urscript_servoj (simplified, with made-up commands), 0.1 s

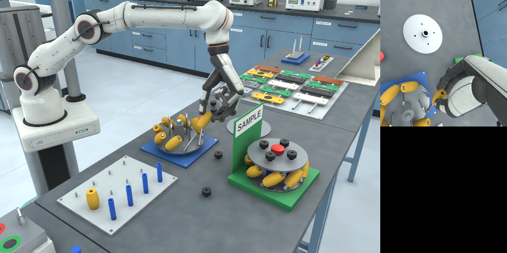R joints -41 49 40 -38 97 -49, 615 433 137, -10 -53 -84, 50 70 -51, 20, tips 22 46 177, 34 87 178, 9 88 178, -14 61 80, -31 59 72. Torso joints 464. Camera 1399 -117 616, -75 45 -48, 53 85 -2
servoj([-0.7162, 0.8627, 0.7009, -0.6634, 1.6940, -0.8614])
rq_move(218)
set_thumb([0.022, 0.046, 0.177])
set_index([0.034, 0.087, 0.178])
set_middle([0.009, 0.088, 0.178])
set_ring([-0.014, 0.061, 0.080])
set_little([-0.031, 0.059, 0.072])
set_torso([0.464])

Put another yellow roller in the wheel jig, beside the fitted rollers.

servoj([-0.7213, 0.8406, 0.7729, -0.6561, 1.6251, -0.8138])
rq_move(245)
set_thumb([0.022, 0.059, 0.174])
set_index([0.033, 0.082, 0.176])
set_middle([0.009, 0.082, 0.176])
set_ring([-0.014, 0.061, 0.079])
set_little([-0.030, 0.059, 0.072])
